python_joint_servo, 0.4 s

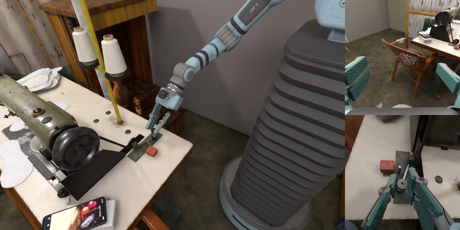R joints -4 35 82 -141 33 -17, 444 -423 70, 72 -3 -69, 11 -98 16, 20. L joints 16 30 78 95 -56 -70, 526 240 234, 66 -69 -29, -72 -70 2, 120. Torso joints 430. Camera 747 -37 563, -54 -51 -67, -67 74 -3
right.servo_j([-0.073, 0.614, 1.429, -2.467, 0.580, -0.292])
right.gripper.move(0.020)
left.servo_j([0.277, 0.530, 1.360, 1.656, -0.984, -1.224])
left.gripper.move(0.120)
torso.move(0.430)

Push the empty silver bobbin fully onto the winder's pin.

right.servo_j([-0.069, 0.608, 1.413, -2.456, 0.570, -0.312])
right.gripper.move(0.012)
